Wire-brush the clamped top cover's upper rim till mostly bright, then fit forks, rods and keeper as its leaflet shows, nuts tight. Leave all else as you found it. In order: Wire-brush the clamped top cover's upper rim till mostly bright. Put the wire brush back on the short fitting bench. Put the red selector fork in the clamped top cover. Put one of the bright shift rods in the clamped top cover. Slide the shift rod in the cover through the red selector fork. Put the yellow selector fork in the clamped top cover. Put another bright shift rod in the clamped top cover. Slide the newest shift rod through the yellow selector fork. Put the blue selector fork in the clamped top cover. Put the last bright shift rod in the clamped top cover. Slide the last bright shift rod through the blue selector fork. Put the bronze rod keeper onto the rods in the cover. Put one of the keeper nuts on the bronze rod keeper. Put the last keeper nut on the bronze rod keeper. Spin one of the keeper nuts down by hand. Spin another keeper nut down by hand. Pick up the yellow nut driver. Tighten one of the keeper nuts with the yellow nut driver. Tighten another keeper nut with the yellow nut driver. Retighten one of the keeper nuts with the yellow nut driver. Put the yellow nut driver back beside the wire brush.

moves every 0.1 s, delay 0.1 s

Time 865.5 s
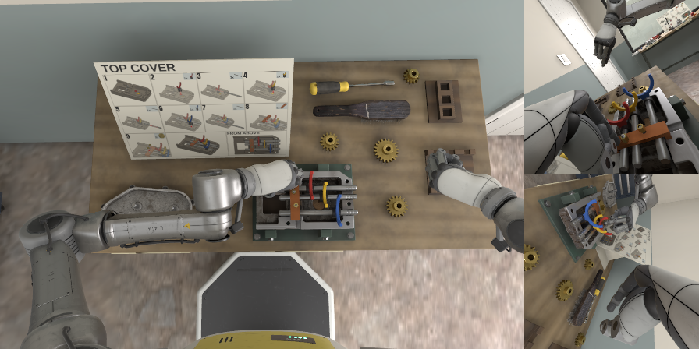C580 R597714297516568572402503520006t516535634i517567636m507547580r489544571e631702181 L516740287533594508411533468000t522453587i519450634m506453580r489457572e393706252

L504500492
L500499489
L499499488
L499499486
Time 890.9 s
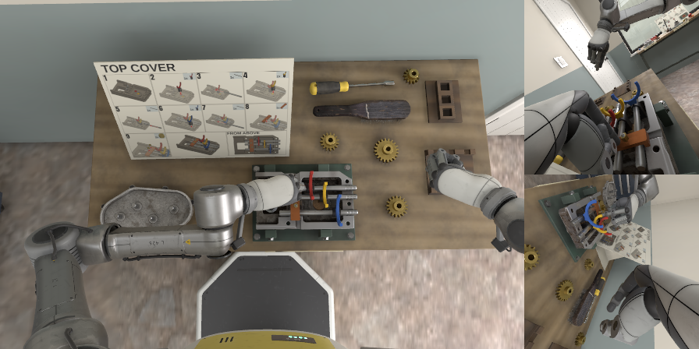C580 R597714297516568572402503520006t516535634i517567636m507547580r489544571e631702181 L516740279533594508411533468000t522453587i519450634m506453580r489457572e393711246

L504499499
L508499498
L507499494
L503499491
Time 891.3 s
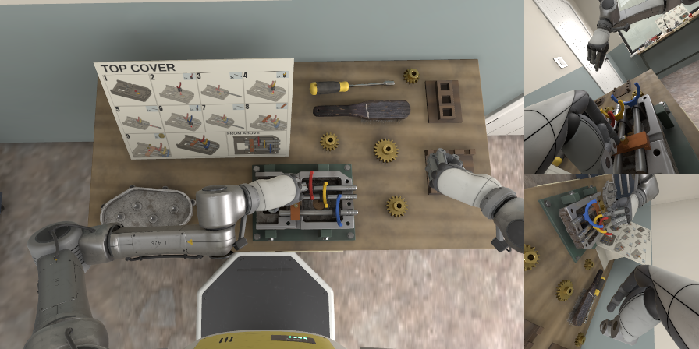C580 R597714297516568572402503520006t516535634i517567636m507547580r489544571e631702181 L518740279533594508411534468000t522452587i519449634m506453580r489457572e395711247

L500499488
L498500487
L498500486i500503499
L498500486
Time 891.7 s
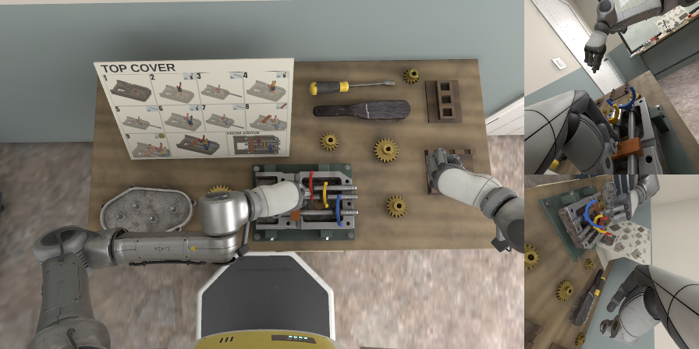C580 R597714297516568572402503520006t516535634i517567636m507547580r489544571e631702181 L519740275533594508411534468000t522452587i518444636m506453580r489457572e396714244

L494499491i500505498
L491500497
L492500503i500499500
L496499507i500500501
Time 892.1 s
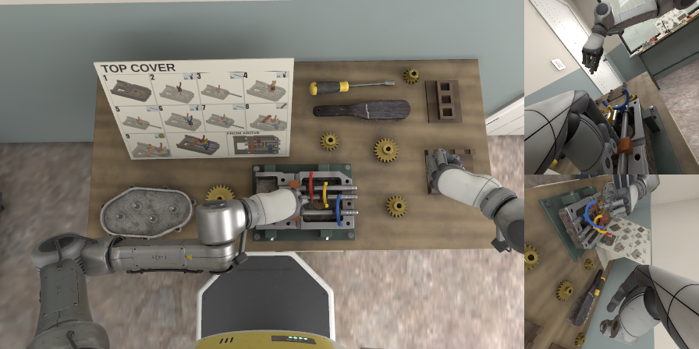C580 R597714297516568572402503520006t516535634i517567636m507547580r489544571e631702181 L517740272533594508411534468000t522452587i519450634m506453580r489457572e394714241

L499499510i500501500
L499499514
L498499517i499495502e498490514
L500500515i498491503e500491513
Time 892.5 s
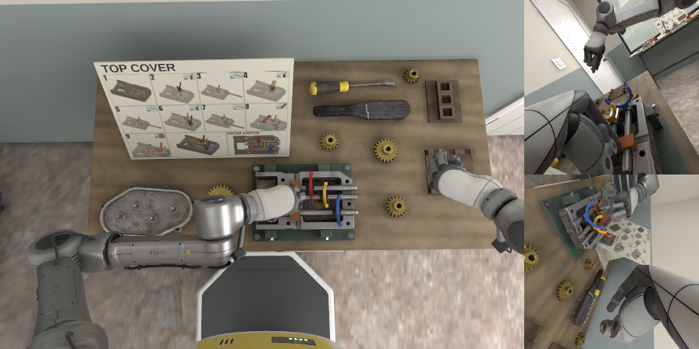C580 R597714297516568572402502520006t516535634i517567636m507547580r489544571e631702181 L517740275533594508411533469000t522453587i520456631m506453580r489457572e393712244

L506500510i498489504e506498509
L511499502i499496501
L509499494i500498501
L504499489
